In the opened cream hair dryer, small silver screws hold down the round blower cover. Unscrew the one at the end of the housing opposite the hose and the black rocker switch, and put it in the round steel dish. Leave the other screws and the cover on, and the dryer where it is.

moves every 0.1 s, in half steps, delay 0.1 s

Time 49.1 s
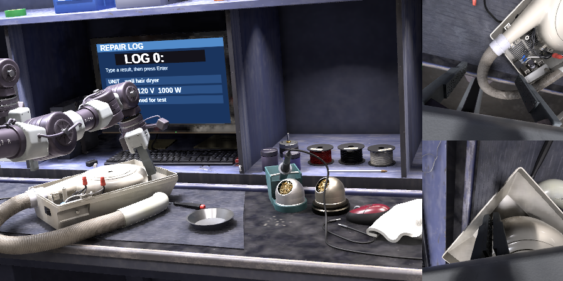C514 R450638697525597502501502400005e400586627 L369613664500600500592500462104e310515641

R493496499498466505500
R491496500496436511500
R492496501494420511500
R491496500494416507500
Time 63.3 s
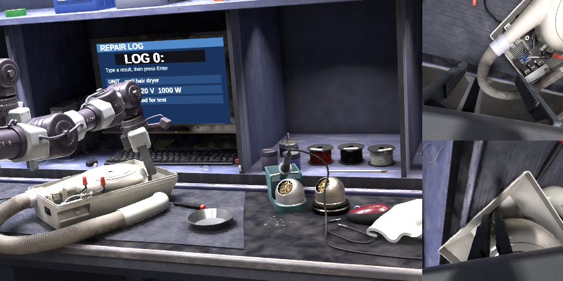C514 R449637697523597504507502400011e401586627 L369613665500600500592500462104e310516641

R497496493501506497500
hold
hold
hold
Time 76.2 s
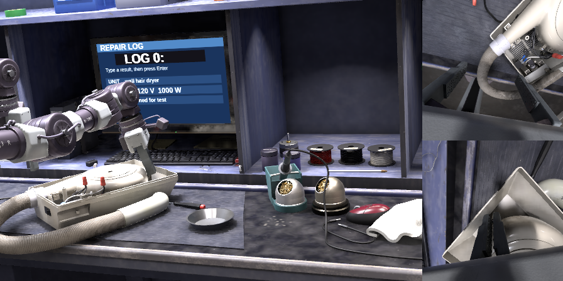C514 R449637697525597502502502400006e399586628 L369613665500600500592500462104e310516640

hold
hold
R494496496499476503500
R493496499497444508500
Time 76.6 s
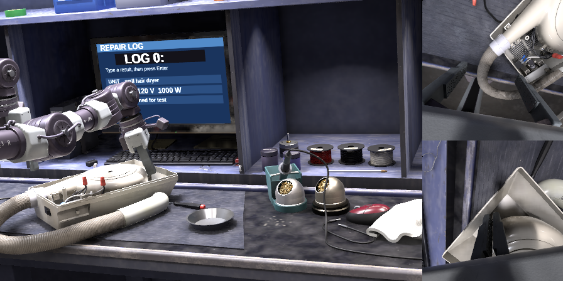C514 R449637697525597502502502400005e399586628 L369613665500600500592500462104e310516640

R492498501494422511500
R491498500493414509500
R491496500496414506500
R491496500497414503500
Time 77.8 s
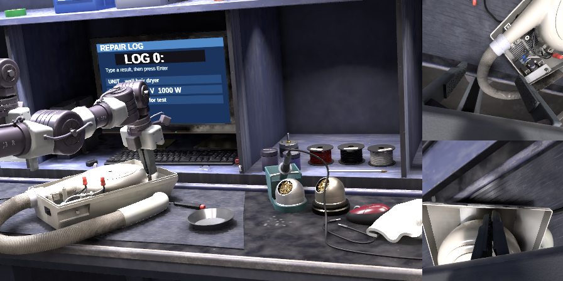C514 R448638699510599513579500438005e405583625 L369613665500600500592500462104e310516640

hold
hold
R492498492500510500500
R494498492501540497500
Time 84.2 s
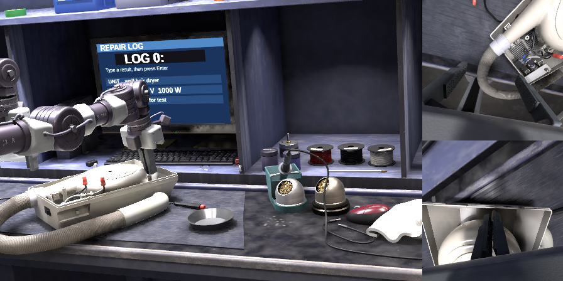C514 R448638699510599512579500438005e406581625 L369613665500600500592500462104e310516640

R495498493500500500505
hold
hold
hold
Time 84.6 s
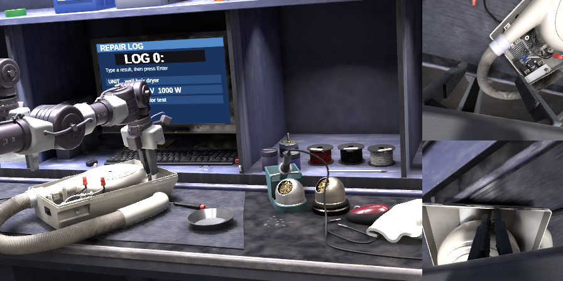C514 R448638699510599512579500438011e406580625 L369613665500600500592500462104e310516640

R494496492502524499500
R498496490504556498500
R499498487503578497500
R499498487504584494500
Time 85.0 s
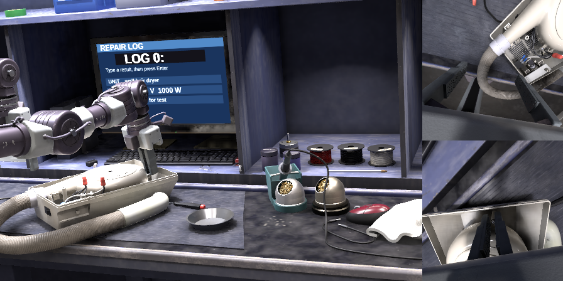C514 R449638698513599511561501421011e405583625 L369613664500600500592500462104e310516640

R497496488505586491500
R496496486506584489500
R497494488506560489500
R498496490503528492500
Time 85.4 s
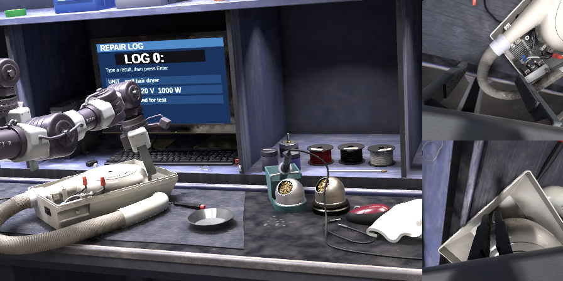C514 R449637697523597504508502400011e401586627 L369613665500600500592500462104e310516640

hold
hold
hold
R493496494500500500489
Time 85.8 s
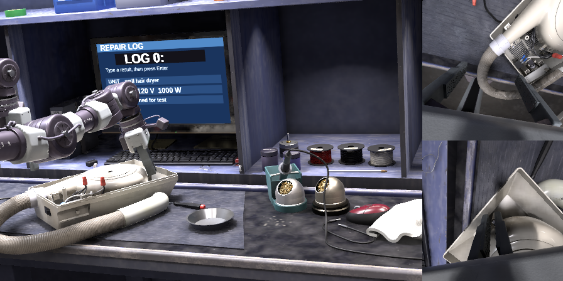C514 R450637697525597503501503400011e400587628 L369613664500600500592500462104e310516640

hold
hold
hold
hold
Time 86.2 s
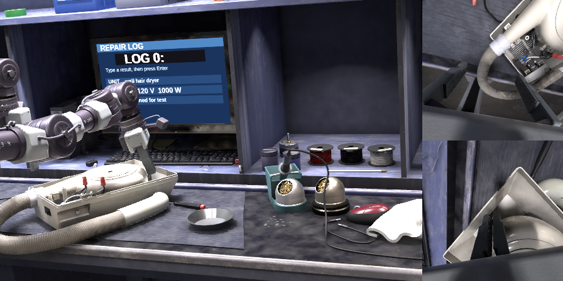C514 R450637697525597503501503400006e400587628 L369613665500600500592500462104e310516640

hold
R494498496498490501500
R493498499496460506500
R491498500494432511500
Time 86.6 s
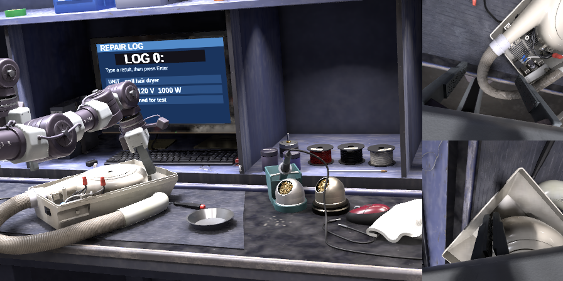C514 R450637697525597503506502400005e400587628 L369613664500600500592500462104e310516640

R492498501494416511500
R491498500494414507500
R491498500497412503500
R490498498499424503500e522462495
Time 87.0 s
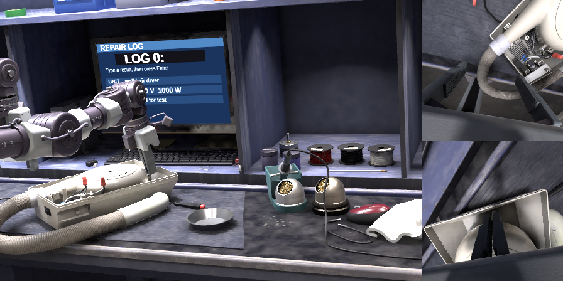C514 R449638698514598510558500419005e403585626 L369613665500600500592500462104e310516641

R492498497499454503500e511462495
hold
hold
hold
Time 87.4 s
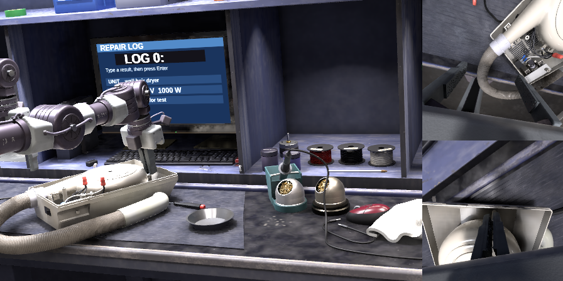C514 R448638699509599513579500438005e406580625 L369613664500600500592500462104e310516641

R495498493499500498510
R495498493502500499505
hold
R494498492500500500500
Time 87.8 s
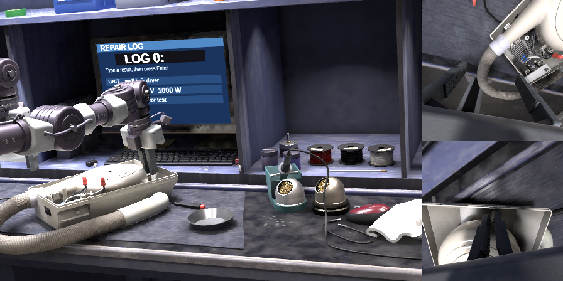C514 R448638699510599513579500438011e406581625 L369613665500600500592500462104e310516641

R492496492
R494494492499524498500
R498496490501556497500
R497498488505578496500
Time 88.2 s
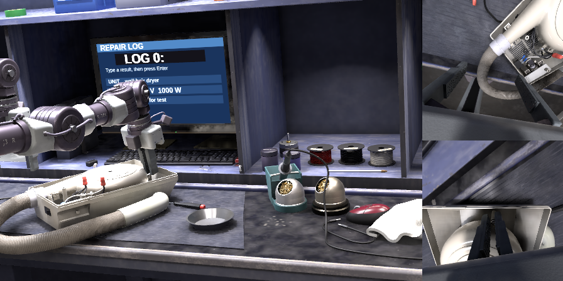C514 R449637699512599512572500431011e406581625 L369613664500600500592500462104e310516641

R499498487506586493500
R499496487507586491500
R499494487506584489500
R495496489504562489500
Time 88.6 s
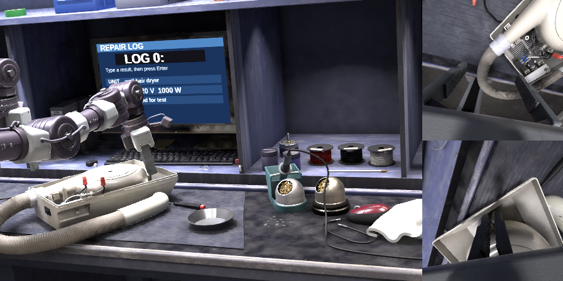C514 R449637697521598506522501402011e402587626 L369613665500600500592500462104e310516641

hold
R495496493501506497500
hold
hold
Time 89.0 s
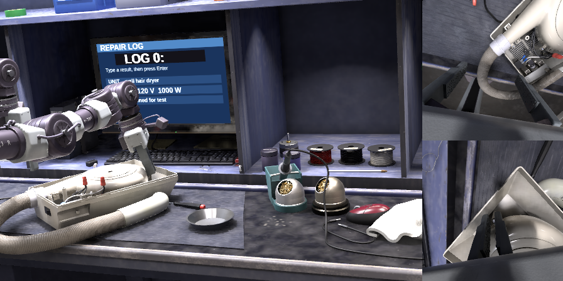C514 R449637697525597503501503400011e400587628 L369613665500600500592500462104e310516641

hold
R495498493500500500489
hold
hold
hold
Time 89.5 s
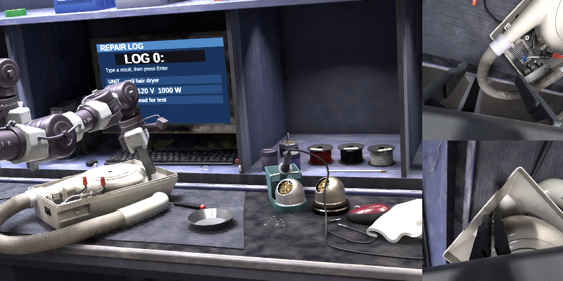C514 R449637697525597503501502400007e400587628 L369613665500600500592500462104e310516641

hold
hold
R496496495498490501500
R493498499496460506500
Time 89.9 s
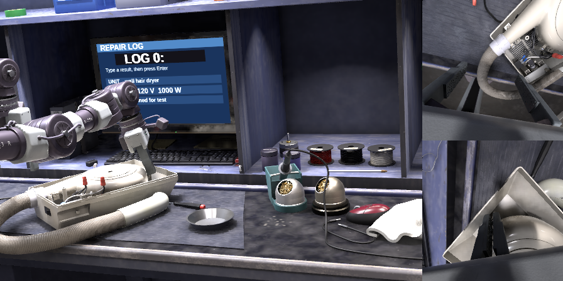C514 R449637697525597503501502400005e400587628 L369613665500600500592500462104e310516641

R492498501496432511500
R492498501496418511500
R491498500494416507500
R491498500495414504500
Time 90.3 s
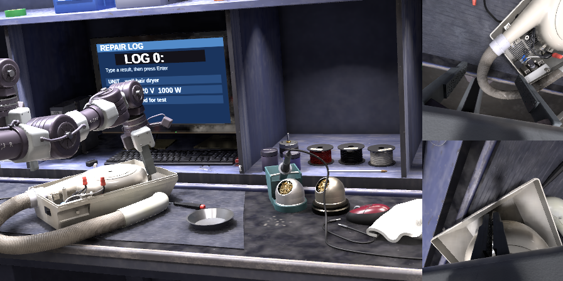C514 R449637698517598508539501408005e402586626 L369613664500600500592500462104e310516641

R491498500496422502500
R492498497500452500500
R494498496500482500500
hold
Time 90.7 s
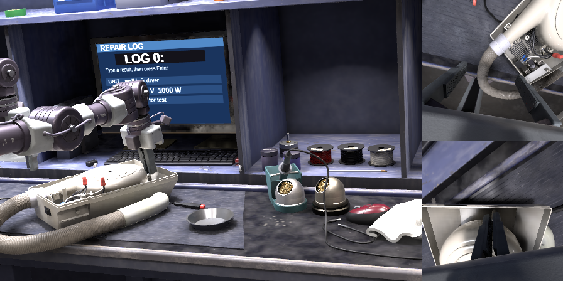C514 R448638699510599513578500437005e406582625 L369613664500600500592500462104e310516641

hold
R495498493502500499510
R495498493502500499505
hold
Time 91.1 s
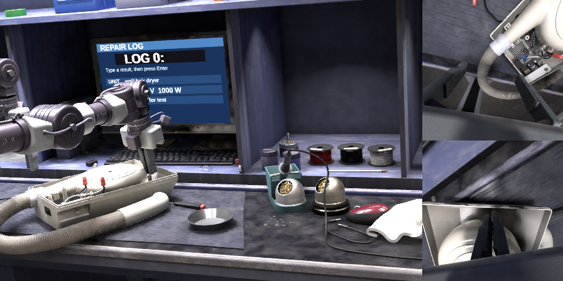C514 R448638699510599513579500438006e406581625 L369613665500600500592500462104e310516641

hold
hold
R495496493500524500500
R498496490501556497500
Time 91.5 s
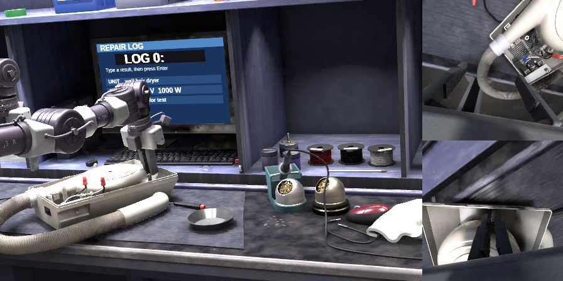C514 R448638699510599513579500438011e406582625 L369613665500600500592500462104e310516641

R497496488503578497500
R497498488504584494500
R500496489507586491500
R499496487507584486500
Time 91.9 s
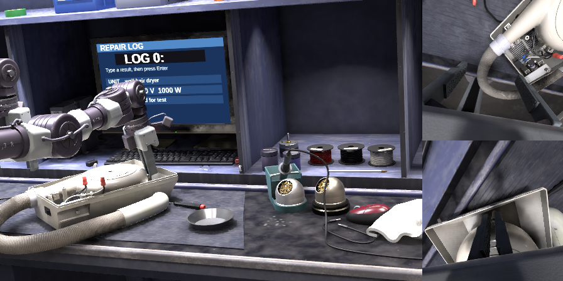C514 R449638698517598508543500410011e403585626 L369613665500600500592500462104e310516641

R496498486504562489500
hold
hold
R495496493
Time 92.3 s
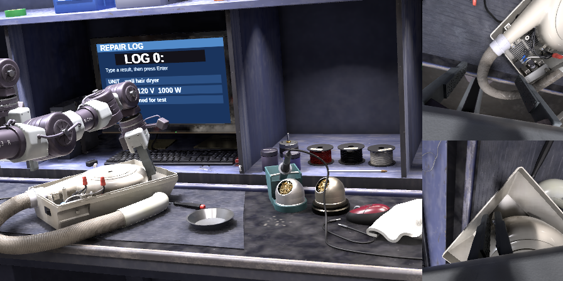C514 R449637697525597502501502400011e399586628 L369613665500600500592500462104e310516641

hold
R495496493502500499489
hold
R495498493
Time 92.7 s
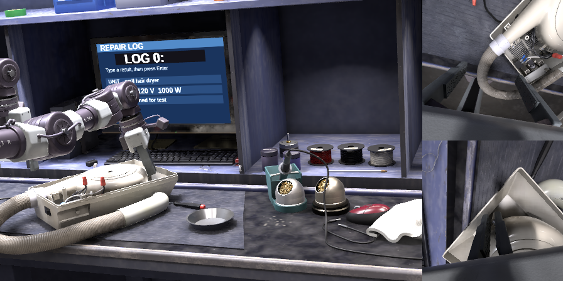C514 R450637697525597503502502400011e400586628 L369613665500600500592500462104e310516641

hold
hold
hold
R494498496498490501500
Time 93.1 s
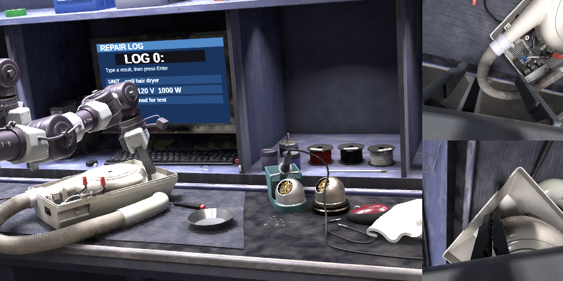C514 R449637697525597503501503400005e400587627 L369613665500600500592500462104e310516641

R493498499496460506500
R492498501494432511500
R492498501494418511500
R492498501494416507500
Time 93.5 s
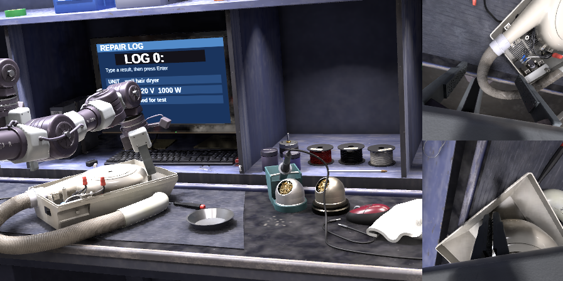C514 R449637697520598506525501403005e401586627 L369613664500600500592500462104e310516641

R491498500497414503500
R491498500499424503500e519464494
R492498497500452500500e514468498
R494498496500482500500
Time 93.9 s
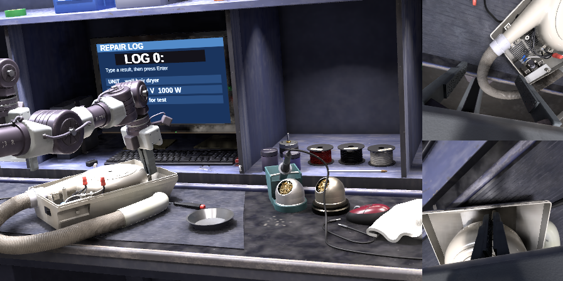C514 R448638699511599512573500432005e405582625 L369613664500600500592500462104e310516641

hold
R495498493500500500500
hold
hold
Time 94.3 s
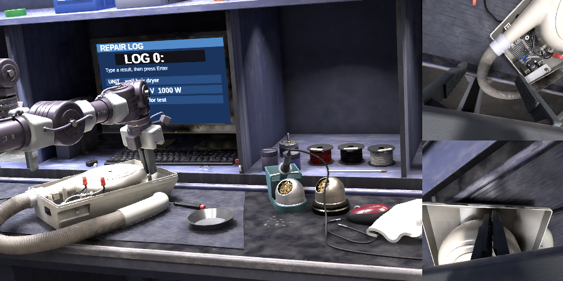C514 R448638699510599513579500438005e406578625 L369613665500600500592500462104e310516641

hold
hold
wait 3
R495498493500500500510
R495498493500500500505
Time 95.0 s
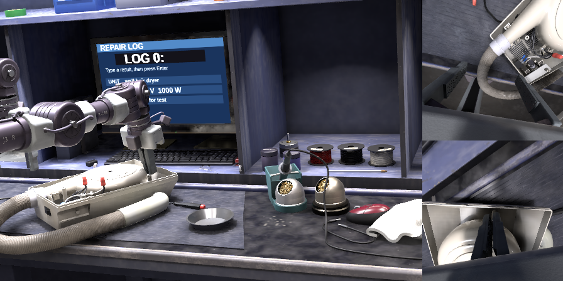C514 R448638699510599513579500439005e406579625 L369613664500600500592500462104e310516641

hold
R492496492
R494494492502518499500
R498496490501550497500
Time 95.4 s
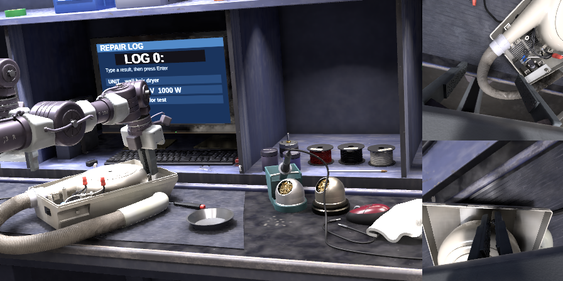C514 R448638699510599512578500438011e406578625 L369613665500600500592500462104e310516641

R499498487503576497500
R497496488504584494500
R496496486505586491500
R499496487506584489500
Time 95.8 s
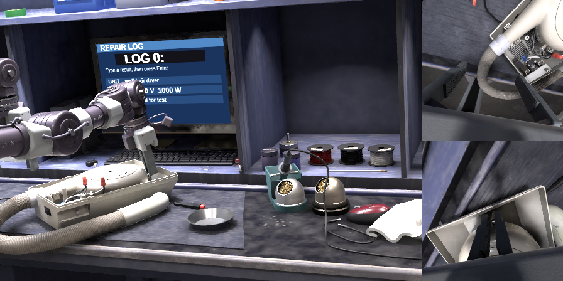C514 R449637698518598508538500408011e404584626 L369613665500600500592500462104e310516641

R497496488506566489500
R496496491503536492500
hold
hold
